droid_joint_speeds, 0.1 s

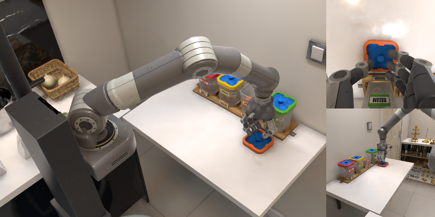R joints 45 60 29 82 -50 55 -104, 625 -282 71, 0 0 -100, 7 100 0, 29, tips 0 -29 175, 30 24 178, 0 24 177, -30 24 177. Torso joints 907. Camera -301 -829 1193, 46 58 -67, 71 -70 -11

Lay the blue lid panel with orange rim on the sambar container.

[-0.02, 0.13, -0.06, -0.01, -0.02, -0.15, 0.08, 0.80, 0.000, -0.071, 0.029, 0.000, 0.049, 0.011, 0.000, 0.045, 0.011, 0.000, 0.048, 0.012, 0.000]
